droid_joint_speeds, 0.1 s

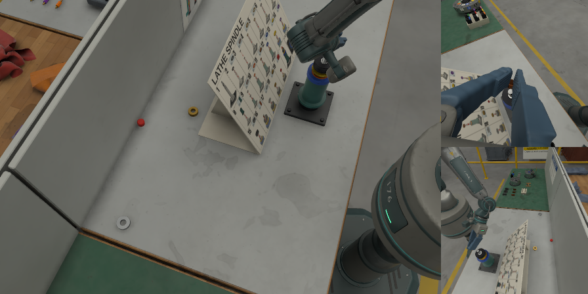R joints 34 36 120 -67 57 -5, 284 -406 313, -51 -59 -63, -53 79 -31, 7. Torso joints 344. Base. Camera 591 341 1116, 0 -46 -89, -100 -2 1

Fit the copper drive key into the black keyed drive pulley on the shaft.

[0.33, -0.18, -0.18, 0.93, -0.39, -0.43, 0.95, 0.000, 0.000, 0.000, 0.00]
